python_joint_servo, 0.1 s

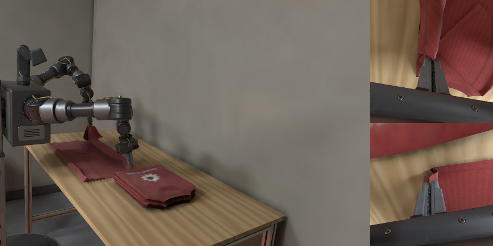R joints 107 53 -115 121 -70 -10 66, 492 -349 65, 25 0 -97, -97 1 -25, 3. L joints 119 22 -111 122 -69 11 -82, 467 151 156, 13 0 -99, -99 0 -13, 3. Torso joints 656. Base. Camera -320 -1766 665, 62 75 -22, 78 -61 10
right.servo_j([1.868, 0.928, -2.008, 2.119, -1.213, -0.182, 1.161])
right.gripper.move(0.003)
left.servo_j([2.081, 0.384, -1.929, 2.127, -1.207, 0.185, -1.430])
left.gripper.move(0.003)
torso.move(0.656)
base.move(0.000, 0.000, 0.000)

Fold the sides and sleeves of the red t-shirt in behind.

right.servo_j([1.850, 0.926, -2.020, 2.113, -1.194, -0.203, 1.154])
right.gripper.move(0.001)
left.servo_j([2.071, 0.378, -1.950, 2.131, -1.190, 0.163, -1.425])
left.gripper.move(0.000)
torso.move(0.665)
